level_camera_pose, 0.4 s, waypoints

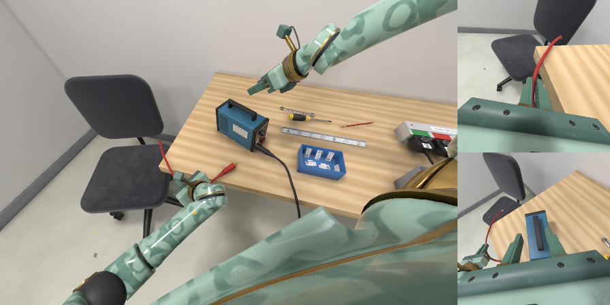R 88 291 482, -56 68 47, 64 -1 77, 45. L -179 554 292, -65 55 53, 63 -1 78, 8. Camera 1406, 0 79 61, 100 0 0
R522573370444568547564499577045 L455638323435555553563499578008

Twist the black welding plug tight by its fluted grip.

R522573371444568547564499577045 L455633324432546557564499577000
